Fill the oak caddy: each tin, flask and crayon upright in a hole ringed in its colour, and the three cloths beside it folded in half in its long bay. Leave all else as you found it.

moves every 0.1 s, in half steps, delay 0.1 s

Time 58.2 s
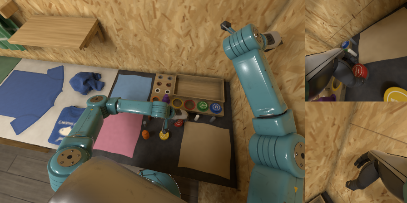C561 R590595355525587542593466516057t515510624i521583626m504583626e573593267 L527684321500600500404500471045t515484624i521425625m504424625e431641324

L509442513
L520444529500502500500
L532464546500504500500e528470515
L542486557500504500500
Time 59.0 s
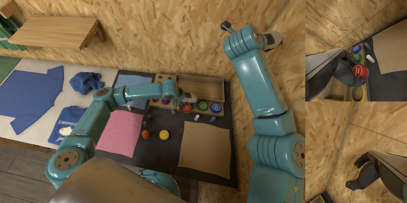C561 R590595355525587542593466515057t515510624i521583626m504583626e573593267 L541672340501600499403501475045t515484624i521425625m504424625e445631328

L535512550
L526524538501502498500
L515530521
L506532509
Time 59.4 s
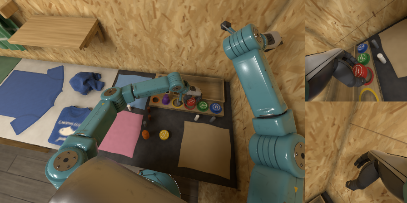C561 R590595355525587542593466515057t515510624i521583626m504583626e573593267 L547676348501600499403501477045t515484624i521425625m504424625e452632327

L501526503
L500518500
hold
hold
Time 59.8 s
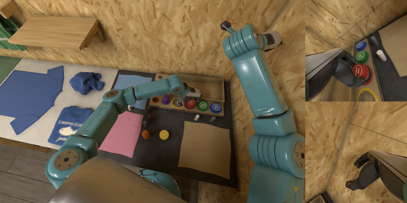C561 R590595355525587542593466516057t515510624i521583626m504583626e573593267 L547680349502600500403501477045t515484624i521425625m504424625e453633326

L500500500
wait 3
L500502500
L500504500
L500510500
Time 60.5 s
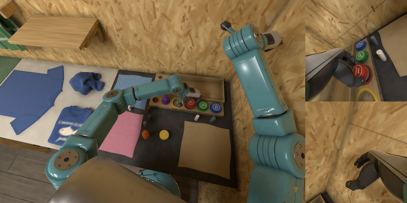C561 R590595355525587542593466516057t515510624i521583626m504583626e573593267 L547681349502600500403502477045t515484624i521425625m504424625e453634326

L502514501
L500516500
L500516500
L500514500
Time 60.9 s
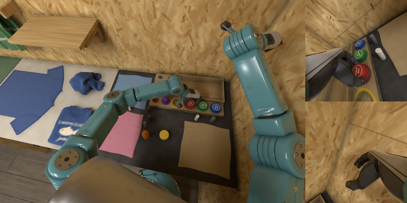C561 R590595355525587542593466516057t515510624i521583626m504583626e573593267 L547684349502600500403501477045t515484624i521425625m504424625e453635325

L500512500
L500508500
L500506500
hold
